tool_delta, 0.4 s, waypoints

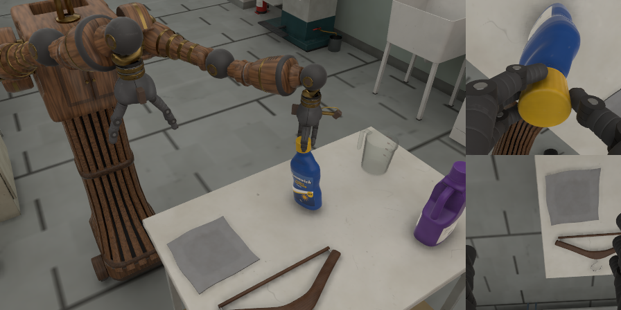R -230 554 775, 0 100 0, 87 0 50, 126, tips 0 -75 145, 23 74 147, 0 74 147, -23 74 147. L 222 779 1002, 0 100 0, -28 0 -96, 41, tips 0 32 144, 23 -6 146, 0 -27 146, -23 -23 147. Camera 1049, -1 64 77, 100 2 0

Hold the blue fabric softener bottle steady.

R499499501500500500500 L497505500500499566485t500472490i500506499m500519494r500521492
